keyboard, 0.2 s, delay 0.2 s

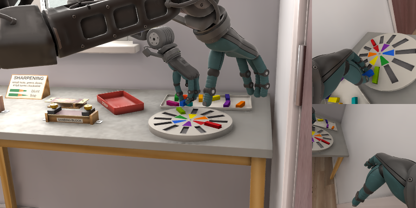R 137 212 727, 0 100 -1, 85 0 53, 96, tips 15 -12 123, 21 106 124, 4 106 125, -13 107 122. L 83 370 1247, 0 100 1, -80 -1 60, 11, tips 15 -34 125, 23 -60 126, 6 -60 126, -10 -41 59. Base. Camera 428, -1 30 96, 100 4 0

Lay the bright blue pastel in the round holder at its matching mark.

L> a24 f2 s40 e12 x11
